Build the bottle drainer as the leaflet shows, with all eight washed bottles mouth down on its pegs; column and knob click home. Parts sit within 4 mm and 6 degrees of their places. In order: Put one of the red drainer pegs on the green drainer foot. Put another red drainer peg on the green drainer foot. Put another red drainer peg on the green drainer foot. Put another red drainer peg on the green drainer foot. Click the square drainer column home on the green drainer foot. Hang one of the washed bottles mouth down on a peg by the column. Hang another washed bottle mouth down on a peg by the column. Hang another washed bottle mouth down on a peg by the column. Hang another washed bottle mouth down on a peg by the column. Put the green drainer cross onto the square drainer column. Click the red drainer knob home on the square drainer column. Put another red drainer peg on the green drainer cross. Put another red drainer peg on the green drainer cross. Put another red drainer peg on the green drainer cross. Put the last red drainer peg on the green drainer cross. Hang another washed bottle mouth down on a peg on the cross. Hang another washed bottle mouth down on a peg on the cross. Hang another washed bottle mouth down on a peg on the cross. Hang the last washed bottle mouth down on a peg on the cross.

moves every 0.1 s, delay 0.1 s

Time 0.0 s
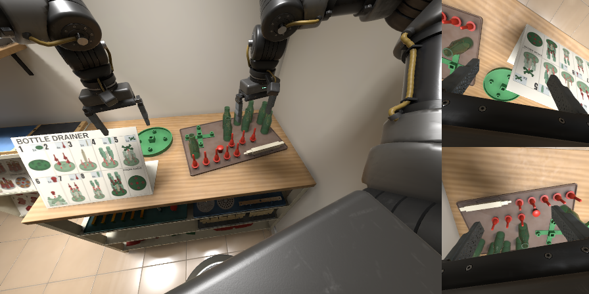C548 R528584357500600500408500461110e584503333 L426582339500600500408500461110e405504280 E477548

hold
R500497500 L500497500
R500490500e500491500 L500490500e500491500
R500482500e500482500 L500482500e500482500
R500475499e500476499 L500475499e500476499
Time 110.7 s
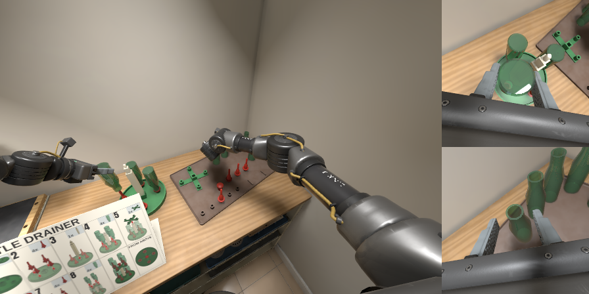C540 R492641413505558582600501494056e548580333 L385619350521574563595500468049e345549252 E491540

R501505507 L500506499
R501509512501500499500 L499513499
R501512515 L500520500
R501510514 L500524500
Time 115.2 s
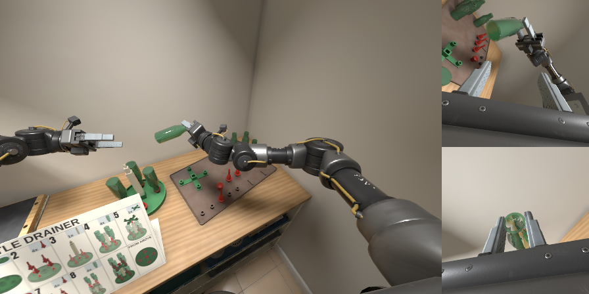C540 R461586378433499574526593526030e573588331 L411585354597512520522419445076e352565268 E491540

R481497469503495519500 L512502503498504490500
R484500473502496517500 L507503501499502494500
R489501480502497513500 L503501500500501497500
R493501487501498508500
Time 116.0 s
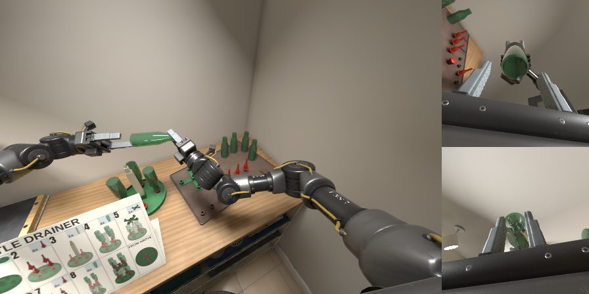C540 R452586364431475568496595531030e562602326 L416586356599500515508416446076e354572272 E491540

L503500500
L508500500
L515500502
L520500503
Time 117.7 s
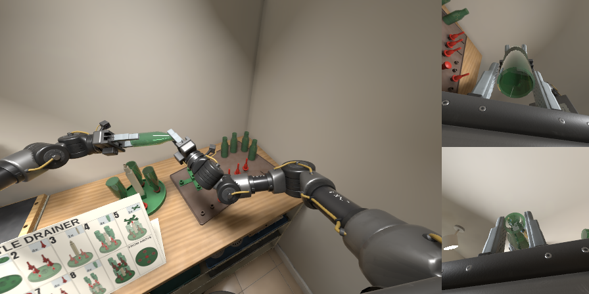C540 R452586365431475568496595531030e562602326 L428587358599500516508416446049e357574274 E491540

L500500500500500500490
L500500499500500500490
R501500500500500501526 L500500500500500499490
hold
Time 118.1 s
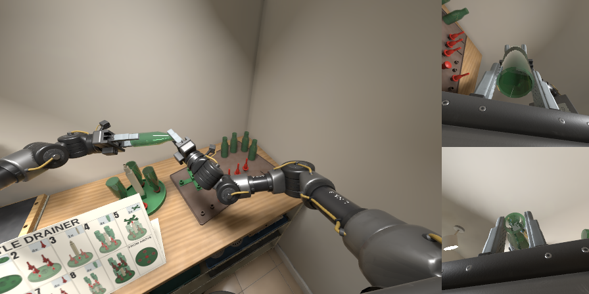C540 R452586364431475568496595531030e562603326 L428587358599500515508416446049e357574275 E491540

R501499500
hold
hold
hold
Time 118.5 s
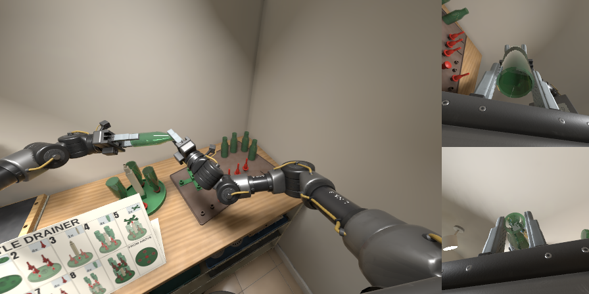C540 R452586365432475569496595531038e562603326 L428587358599500515508416446049e357574275 E491540

hold
R500500500500500500500 L501499499
R502500500 L499499499
R505500500 L495499498500500501500
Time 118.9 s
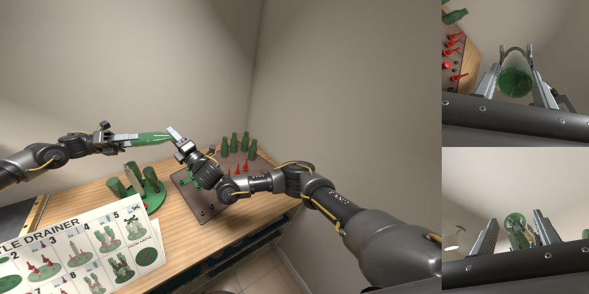C540 R452586365432475568496595531056e562603326 L428587358599499515508416446049e357574274 E491540

R511500502 L491498497500499503500
R516500505 L489496496499499506500
R519500509 L489495494498500511500
R518499511 L491494491497500515500
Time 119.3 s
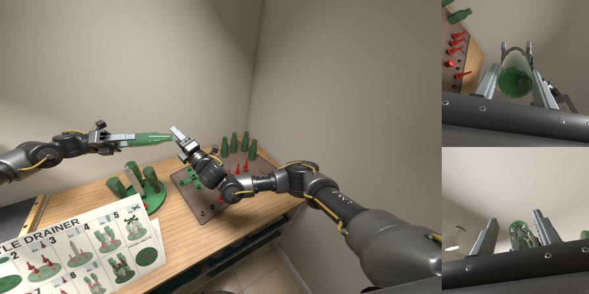C540 R457586366432475569496595531056e568602326 L425586356599506516514416447049e355568273 E491540

R514499511e514491503 L492496489496499518500e493458492
R508499509 L492500487496499519500e494458492
R503500507 L491503486496499520500
L492508486496499520500
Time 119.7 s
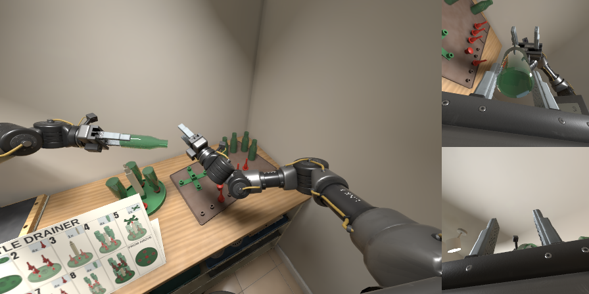C540 R462586371432475568496595531056e572600327 L420586351592535516538421453049e352552269 E491540

L492510486496499520500
L492513487496500520500
L493514489495500520500
L493516490495499520500
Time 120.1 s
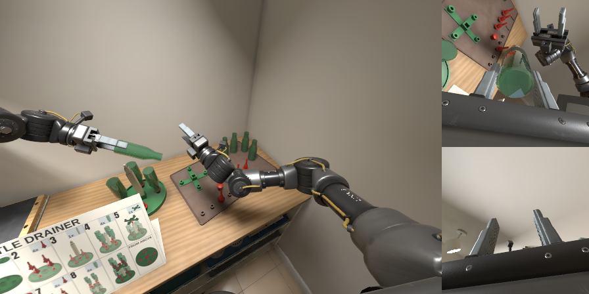C540 R462586371432475568496595531056e572600327 L417591346580558515558431457049e354540269 E491540

L493516491496499520500
L493517491496499520500
L493517492496499520500e514478510
L494517493496499519500e516479512
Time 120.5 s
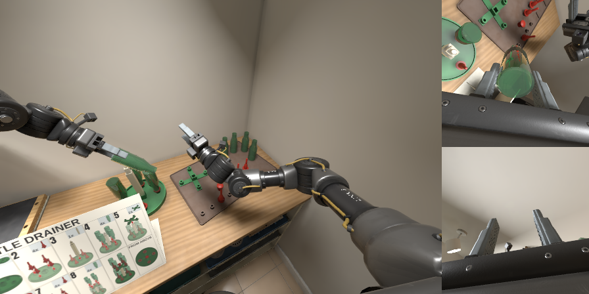C540 R462586371432475568496595531056e572600327 L414598343560579512576448462049e358532271 E491540

L494517494496499519500
L494517495495499520500
L494517496496499520500
L494517496496499520500e521492521
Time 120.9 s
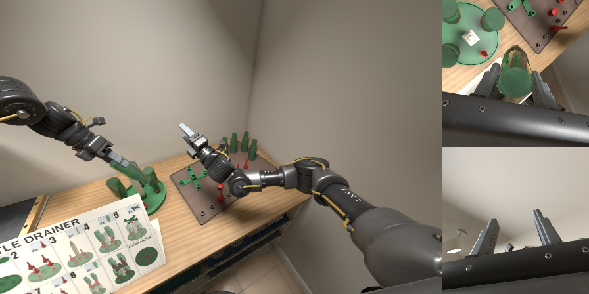C540 R462586371432475568496595531056e572599327 L411605341536593507589469466049e366524278 E491540

L495518496496499519500e521499523
L495518497496499518500
L496519498497499516500
L497519498497500512500
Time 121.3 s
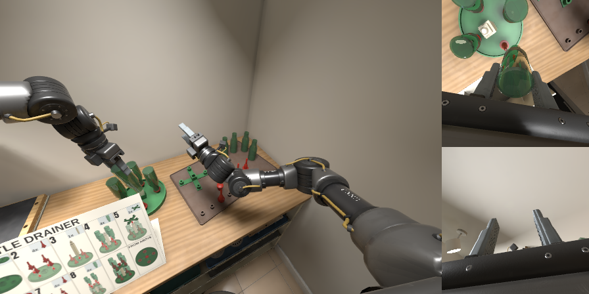C540 R462586371432475569496595531056e572599327 L409613339510600502594492468049e374524287 E491540

L499517498498500508500
L499513499
L499508499
hold
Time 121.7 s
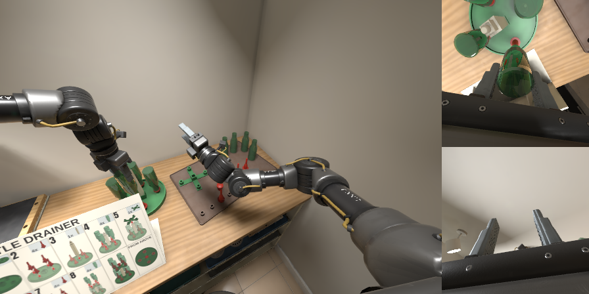C540 R462586371432475568496595531056e572599327 L408620339500600500595500468049e377526291 E491540

hold
hold
hold
L501500500
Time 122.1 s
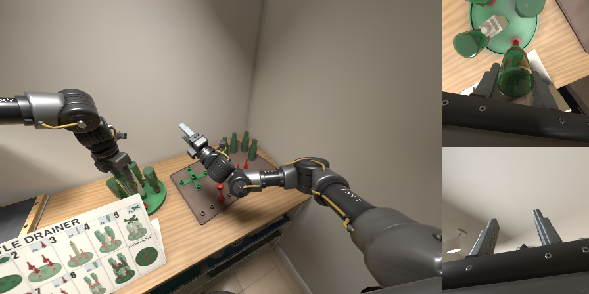C540 R462586371432475568496595531056e572599327 L408620339500600500595500468049e377526291 E491540

L501502500
L501508500499500500500
L501513500
L501519500
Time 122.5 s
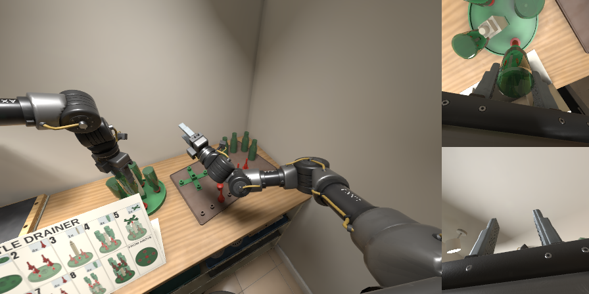C540 R462586371432475568496595531056e572599327 L408622339500600499595500468049e378528292 E491540

L501521500e496521505
L500523499
L499523499
L500523499
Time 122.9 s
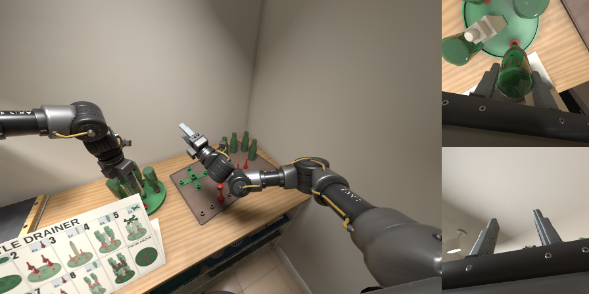C540 R462586371432475568496595531056e572599327 L409632339500600499595500468049e377536294 E491540

L501523500
L501520500
L500516500
L500510500
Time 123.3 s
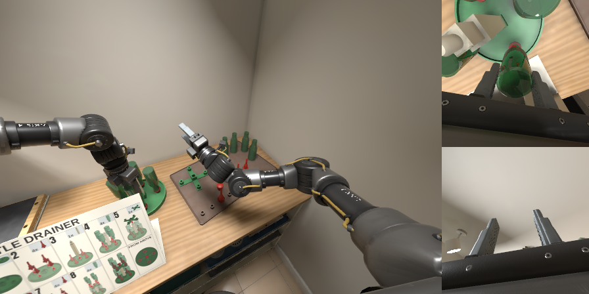C540 R462586371432475568496595531056e572599327 L409640339500600499595500468049e377541296 E491540

L500505499500500500527
L500501500
hold
hold
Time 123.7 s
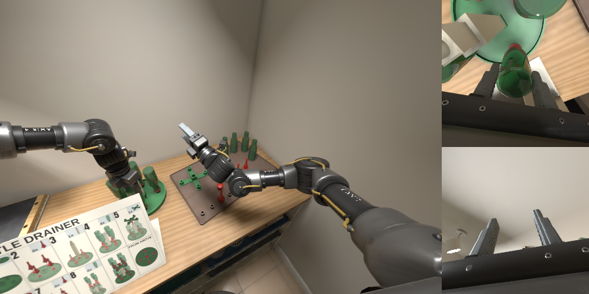C540 R462586371432475568496595531056e572599327 L409642339500600499595500468063e377542296 E491540

hold
hold
L500499499
L500495499
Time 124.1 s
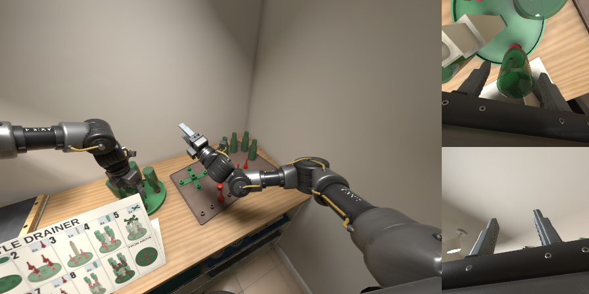C540 R462586371432475568496595531056e572599327 L409642339500600499595500468076e377542296 E491540

L500489500
L500479500
L498472497501500500500
L491466493502500501500
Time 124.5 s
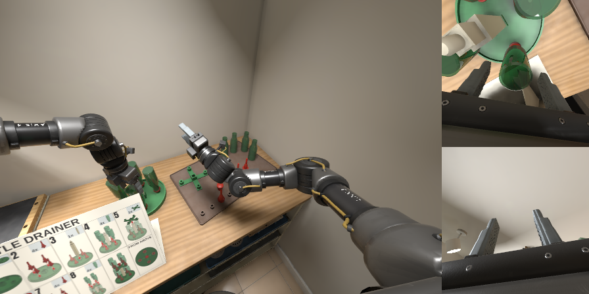C540 R462586371432475568496595531056e572599327 L408635338500600500595500468076e376538294 E491540

L482466487503500501500
L472471480504500501500
L463479474505500501500e467486459
L457486469506500501500
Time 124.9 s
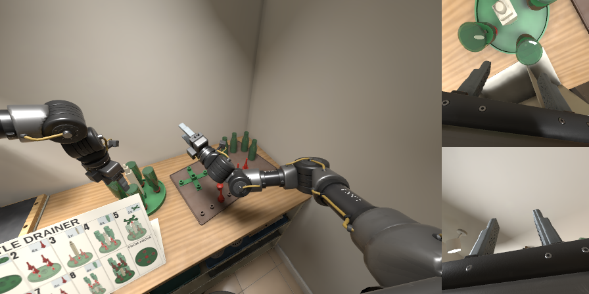C540 R462586371432475568496595531056e572599327 L397623331498600506595504468076e365530281 E491540

L455491468506500501500
L454496467506500501500
L454498466506500502500
L454500466506500502500
